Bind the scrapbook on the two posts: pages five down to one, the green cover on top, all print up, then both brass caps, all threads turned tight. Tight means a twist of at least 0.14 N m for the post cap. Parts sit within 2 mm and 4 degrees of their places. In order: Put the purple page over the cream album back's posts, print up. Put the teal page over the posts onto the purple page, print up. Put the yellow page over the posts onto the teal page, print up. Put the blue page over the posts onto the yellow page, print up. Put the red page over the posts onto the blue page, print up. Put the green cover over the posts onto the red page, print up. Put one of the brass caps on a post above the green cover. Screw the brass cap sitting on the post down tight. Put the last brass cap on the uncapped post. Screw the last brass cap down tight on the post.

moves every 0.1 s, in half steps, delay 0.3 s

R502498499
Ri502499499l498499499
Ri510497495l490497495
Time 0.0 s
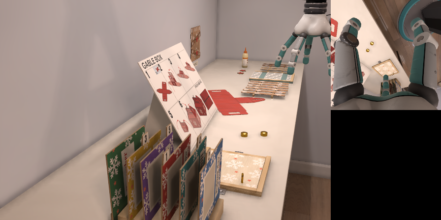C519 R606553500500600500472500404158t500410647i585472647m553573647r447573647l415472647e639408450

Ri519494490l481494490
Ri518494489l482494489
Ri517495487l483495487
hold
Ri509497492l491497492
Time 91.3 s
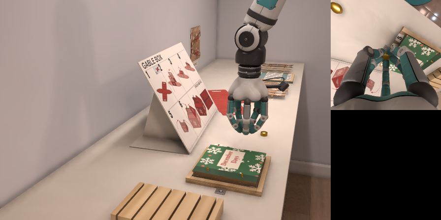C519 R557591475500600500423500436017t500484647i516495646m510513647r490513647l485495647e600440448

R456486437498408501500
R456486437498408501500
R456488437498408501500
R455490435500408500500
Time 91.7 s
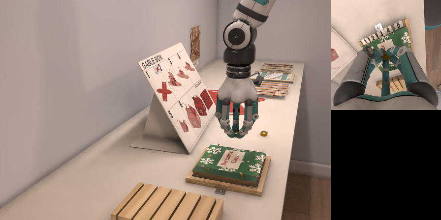C519 R546588459500600500490500400017t500484647i516495646m510513647r490513647l485495647e596438439

R455496435500410500500
R457502439498412501500
R465516450498426501500
R475530461499444503500
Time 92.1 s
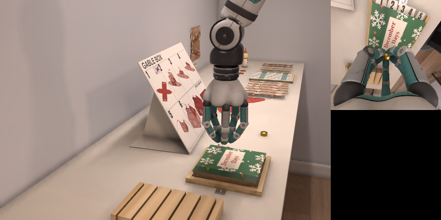C519 R536586445501600500556500417017t500484647i516495646m510513647r490513647l485495647e592439430

R485534478499464503500
R493528490500482500500
R499514498
hold
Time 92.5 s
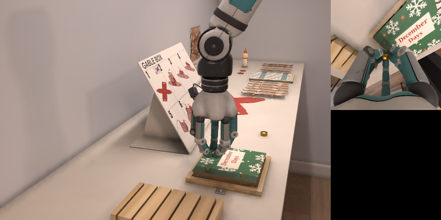C519 R528590435500600500589500454017t500484647i516495646m510513647r490513647l485495647e588444423

R503498501499500503500
hold
hold
hold
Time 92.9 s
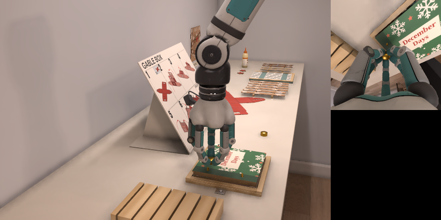C519 R527593434500600500591500458017t500484647i516495646m510513647r490513647l485495647e586448422

Rt500512494i486504492m490486490l516506490
R504496503
R504496505
hold
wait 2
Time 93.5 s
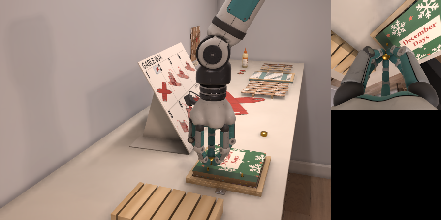C519 R528593434500600500591500458017t500484647i516495646m510513647r490513647l485495647e586448422

R497508512500502500500
R494516520500504500500
R496520520500504500500
R497518512
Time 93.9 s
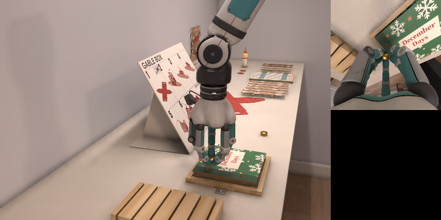C519 R528593435500600500591500458016t500484647i516495646m510513647r490513647l485495647e586448423

R500514504i486505492r508487492
R503510501
R503506501
R503506501
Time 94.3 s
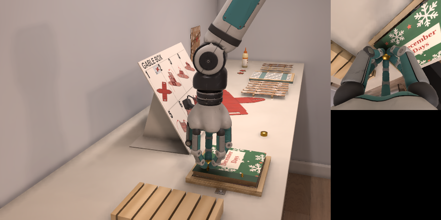C519 R526598438500600500590500456016t500484647i516495646m510513647r491513647l485495647e585452425

R503508501
R502506499
R502502499
R503502501
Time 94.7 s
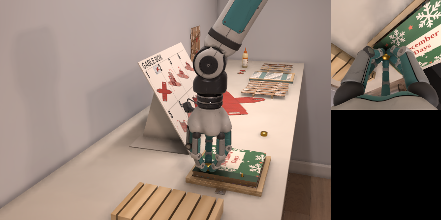C519 R526600438500600500590500456017t500484647i516495646m510513647r490513647l485495647e585454425

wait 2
R503502501500544500500
R503502501500588500500
R503502501500606500500
R502502499500608500500
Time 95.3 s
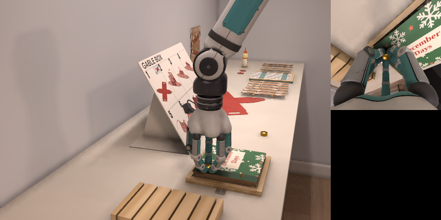C519 R526600438500600500590500456017t500484647i516495646m510513647r490513647l485496647e584455425

R502502499500608500500
R502500499500608500500
R502500499500608500500
R502502499500608500500
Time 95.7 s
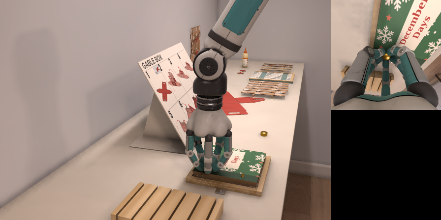C519 R526601438500600500540500408016t500484647i516495646m510513647r491513647l485496647e584455425

R502502499500610500500
R502500499498610501500
R502500499498608501500
R502502499500608500500
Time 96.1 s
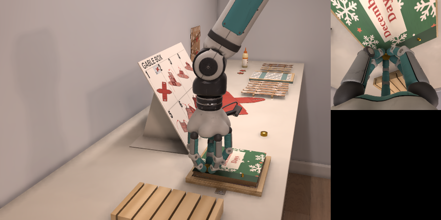C519 R526601438500600500472500404016t500484647i516495646m510513647r491513647l485495647e584455425

R502500499500608500500
R502500499500608500500
R502502499500608500500
R502500499500608500500
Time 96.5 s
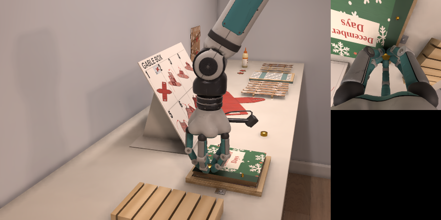C519 R526601438500600500408500462016t500484647i516495646m510513647r491513647l485495647e584455425

R501500497500608500500
R499500498501608502500
R500500500501608502500
R500500500500610500500
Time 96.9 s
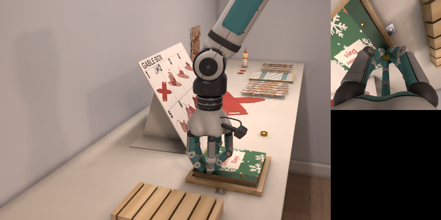C519 R526601438500600500408500539016t500484647i516495646m510513647r490513647l485495647e584455425

R500500500498610501500
R500500500499608503500
R500500500501608502500t500513493m490487491l516505491
R500500500500608500500
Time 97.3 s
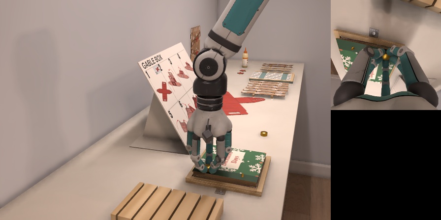C519 R526601438501600500464500593016t500484647i516495646m510513647r490513647l485495647e584455425

R500500500500608500500
R500500500500608500500
R500500500501608502500
R501500502501608502500
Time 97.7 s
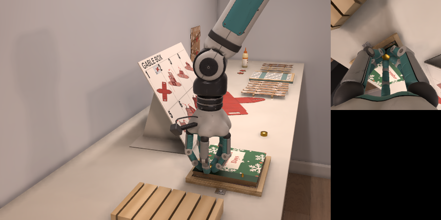C519 R526601438500600500541500591016t500484647i516495646m510513647r490513647l485495647e584455425

R501500502500608500500t500512493i486504492m491487491r508488492
R501500502500580500500t500506497i493502497m496493496r504494497l508502496
Rt500499500i499500500m499500500r500499500l500500501
R503500501500478500500i501500500m500501500r499500500l499500500
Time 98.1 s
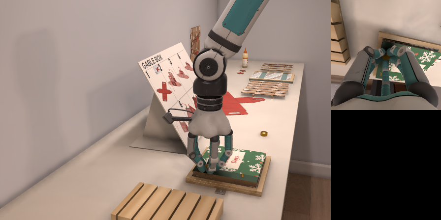C519 R526601438500600500590500544016t500484647i516495646m510513647r490513647l485495647e584455425

R503500501500428500500
R503500501500402500500t500499499i501500499m501500499r500501499l500500499
R503500501498394501500i501499499m501500499r500502499l499500499
R503498501498392501500t500494500i505498500m503503499r499505499l495500499
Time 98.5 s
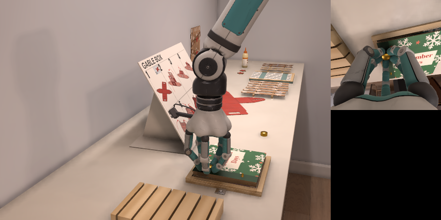C519 R526601438500600500600500508020t500483647i517495647m510515647r489514648l484495648e584455425

R503498501500394500500t500495500m504504499l494500499
R503498501500394500500t500497500m502503500l496499500
R503498501500392500500i500499501m500500501r500501501
R501496502500392500500i499500500l500500501
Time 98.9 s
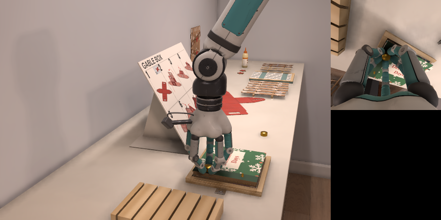C519 R526601438500600500567500575024t500481647i519494646m512516646r488516646l482494646e584455425

R501496502498394501500r500499500
R503498501498394501500
R503498501500394500500
R503498501500394500500
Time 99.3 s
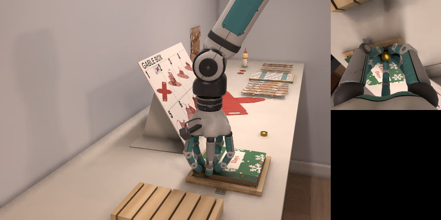C519 R526601438500600500493500600030t500478647i522493647m513519647r487519647l478493647e584455425

R501498502500394500500
R503498501500394500500
R503498501500392500500
R503498501500392500500
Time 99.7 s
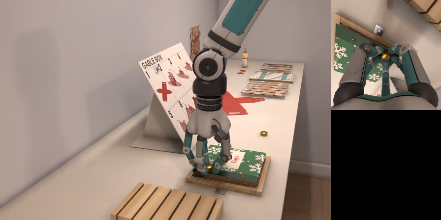C519 R526601438500600500431500573029t500478647i521493646m513518647r487518647l479493647e584455425

R503498501500394500500
R503498501500394500500
R501498502500394500500
R501498502500394500500
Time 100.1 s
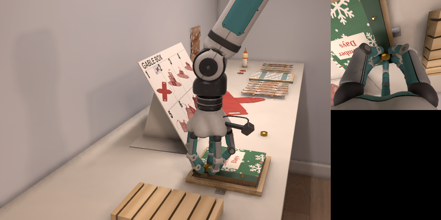C519 R526601438500600500400500492029t500478647i521493646m513518647r487518647l479493647e584455425

R503498501500394500500
R503498501500394500500
R503498501500394500500
R503498501500392500500
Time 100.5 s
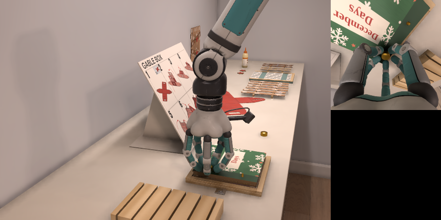C519 R526601438500600500436500423029t500478647i521493646m513518647r487518647l479493647e584455425

R503500501500392500500
R501500502500394500500
R503498501500394500500t500503500i498501500m498497500r502498500l503501500
R503498501500394500500t500505500i496501500m497495500r503496500l505502500
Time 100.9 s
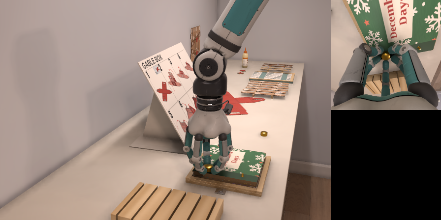C519 R526601438500600500510500400029t500478647i521493646m513518647r487518647l479493647e584455425

R503500501500406500500t500505500i496501500m497495500r503496500l505502500
R503500501500446500500t500505500i495501500m497495500r503496500l506502500
Rt500501500i495501500m501499500r503496500l506502500
R501500502498498501500t500502499i498501499m499496498r502498499l503502498
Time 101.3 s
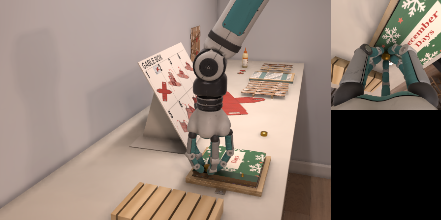C519 R526601438500600500571500430025t500479647i520494646m512517647r488517647l480494647e584455425

Rt500506496i492502495m495490494r505493495l508503494
Rt500510494i486504491m490485490r508489491l513505491
R503500501500514500500t500511494i485505491m490484490r510487491l515506491
R503498501500554500500m491485490r510488491l515506491
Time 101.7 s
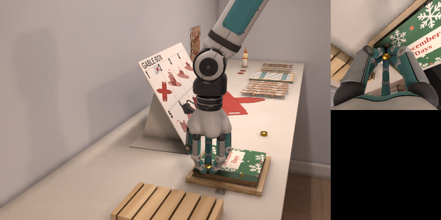C519 R526601438500600500591500458020t500482647i518494648m510515648r490514648l485494648e584455425

R503498501500590500500m490486491
R503498501500606500500r508488492l515505491
R503498501500608500500m489487491
R503498501500606500500
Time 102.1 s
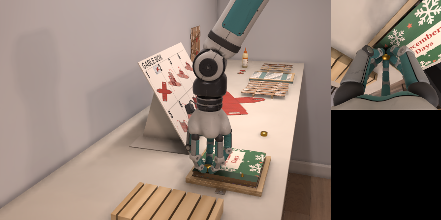C519 R526601438500600500587500450017t500483646i516494646m509513647r491513646l485495646e584455425

R503498501500606500500
R503498501500608500500
R503498501500608500500i487507492r507487492l515503492
R503498501500608500500
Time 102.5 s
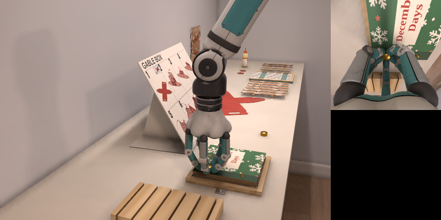C519 R526601438500600500518500402016t500483646i516494646m510513646r492513646l485495646e584455425

R503498501500608500500
R503498501500606500500
R503498501500606500500
R503498501500608500500m489488491l515504491
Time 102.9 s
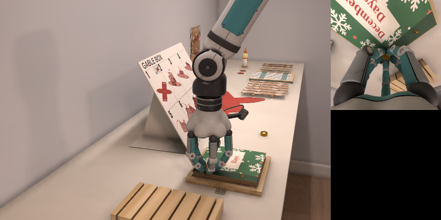C519 R526601438500600500442500419016t500483646i516494646m509513646r491513646l485495646e584455425

R502498499500608500500
R502498499500608500500
R502498499500608500500
R502498499500608500500
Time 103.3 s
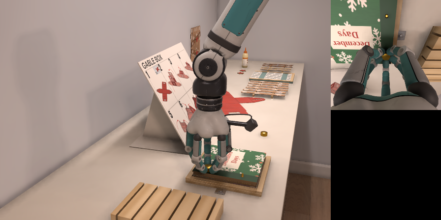C519 R526601438500600500401500485016t500483646i516494646m509514646r491513646l485495646e584455425

R502498499500606500500
R502498499500606500500
R502498499500608500500
R500498500500608500500
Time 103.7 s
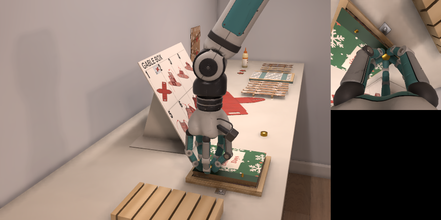C519 R526601438500600500420500560016t500483646i516495646m509514646r491513646l485495646e584455425

R500498500500608500500
R500498500501608502500
R500498500501608502500
R500498500500606500500
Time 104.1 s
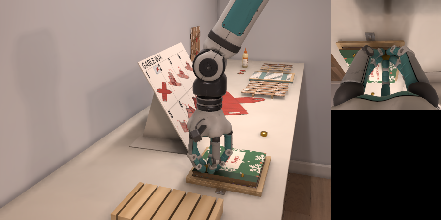C519 R526601438500600500487500599016t500484646i516495646m509514646r491513646l485495646e584455425

R501498502500606500500
R503498501500608500500
R503498501500608500500
R503498501500604500500t500509496i488506493m491489493r507489493l513503493
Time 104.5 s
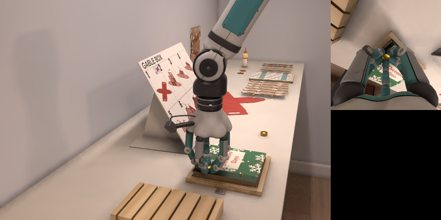C519 R526601438500600500554500584016t500484646i516495646m509514646r491513646l485495646e584455425

R503498501501570502500t500504498i495502497m496495497r503495497l506501497
R503498501501522502500t500499500i501500500m500501500r500501500l500501500
R503498501500466500500l499500500
R501498502500422500500m500501500r499500500
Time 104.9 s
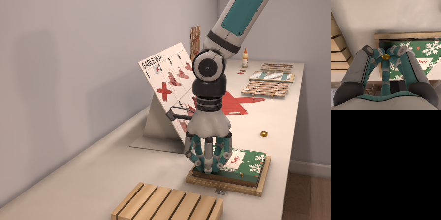C519 R526601438501600500599499512017t500483646i516495646m509514646r491513646l485495646e584455425

R501498502500398500500t500499499i500500499r499500499l499500499
R503498501500394500500t500498499i502499499m503501499r499502499l498500499
R503498501500394500500t500497500i503498500m503501500r499503500l497500500
R501498502498394501500
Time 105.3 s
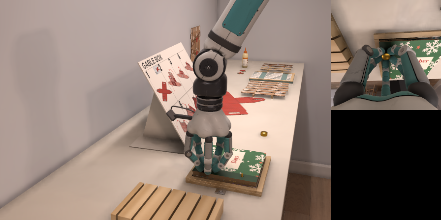C519 R526601438500600500596500528020t500482647i518495646m508516647r489514647l484493647e584455425

R501498502500392500500m502502500r499502500l497500500
R503498501500392500500m501501500l498500500
R503498501500394500500
R503498501500394500500t500499500m501500500
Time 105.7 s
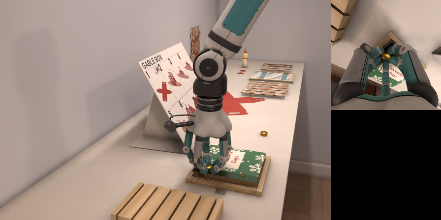C519 R526601438500600500548500588025t500479646i520493646m511517647r488516646l481493646e584455425

R503498501500394500500
R503498501500394500500
R501498502500394500500
R501498502500394500500
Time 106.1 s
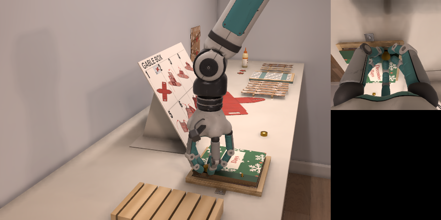C519 R526601438500600500470500596027t500479646i521493646m512518647r487517646l480493646e584455425

R503498501499394498500
R503498501500394500500
R503498501500394500500
R503498501500394500500
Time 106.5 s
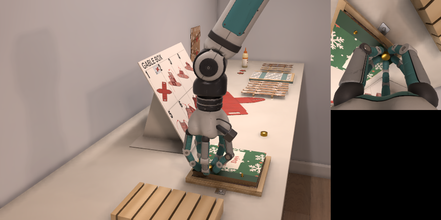C519 R526601438500600500411500546028t500478646i521493646m513518647r487517646l480493646e584455425

R503498501500394500500
R503498501500392500500
R503498501500392500500
R503498501500394500500
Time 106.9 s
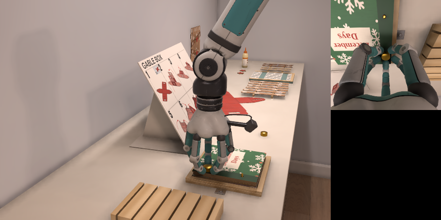C519 R526601438500600500405500469028t500478646i521493646m513518647r487517646l480493646e584455425

R503498501500394500500
R503498501500394500500
R501498502500394500500
R503498501500394500500
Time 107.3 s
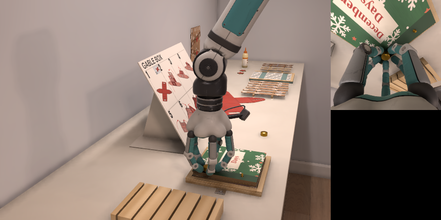C519 R526601438500600500455500411028t500478646i521493646m513518647r487517646l480493646e584455425

R503498501500394500500
R503498501500394500500t500503500i498501500m498497500r501498500l503501500
R503500501500394500500t500504500i496502500m497496500r502497500l504501500
R503500501498414501500t500504500m497496500l504502500
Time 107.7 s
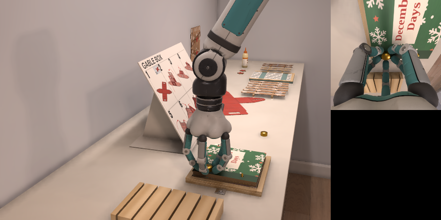C519 R526601438500600500532500405028t500478646i521493646m513518646r487517646l480493646e584455425

R503500501498454501500t500504500i496501500m498496500r503497500l504502500
Rt500499500i496501500m501499500r503497500l502501500
Ri500499500r503497500l499500500
R503500501t500504498i495501497m498495497r502497498l505502497
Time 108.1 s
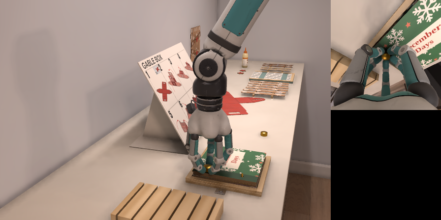C519 R526601438500600500587500451021t500481646i518494646m510515647r489515646l483494646e584455425

R503500501500522500500t500509496i490503494m493490494r506492494l511504494
R501500502500562500500t500512494i484505491m490486491r509488491l516506491
R503498501500594500500
R503498501500606500500l515504492
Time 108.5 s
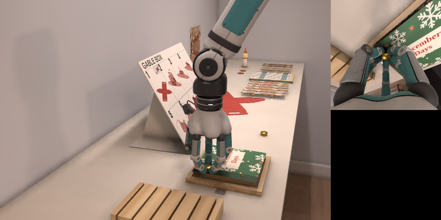C519 R526601438500600500590500457019t500481646i517494647m510514646r490513647l483494647e584455425

R503498501500608500500r507489492
R503498501500608500500
R503498501500608500500
R503498501500606500500
